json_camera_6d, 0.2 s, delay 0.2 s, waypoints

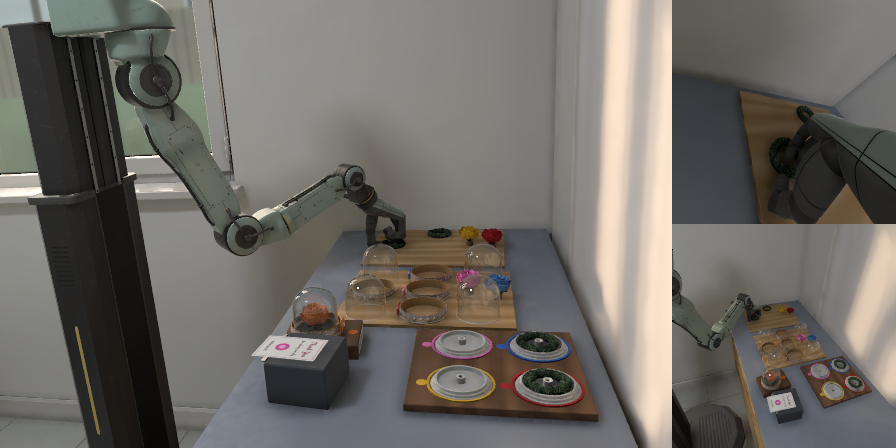R 146 67 1727, 8 96 27, 85 -20 49, 14, tips 22 33 129, 23 80 131, 8 53 90, -13 49 79. Base. Camera 550, -8 -96 -27
{"arm": {"position": [0.146, 0.067, 1.727], "rotation": [-0.525, -0.190, 0.830, 0.848, -0.204, 0.490], "gripper": 0.014, "thumb": [0.022, 0.033, 0.129], "index": [0.023, 0.080, 0.131], "middle": [0.008, 0.053, 0.090], "ring": [-0.013, 0.049, 0.079]}, "base": [0.000, 0.000, 0.000]}

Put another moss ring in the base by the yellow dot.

{"arm": {"position": [0.147, 0.072, 1.727], "rotation": [-0.513, -0.191, 0.837, 0.855, -0.203, 0.477], "gripper": 0.008, "thumb": [0.022, 0.038, 0.129], "index": [0.023, 0.074, 0.131], "middle": [0.008, 0.053, 0.089], "ring": [-0.013, 0.049, 0.079]}, "base": [0.000, 0.000, 0.001]}
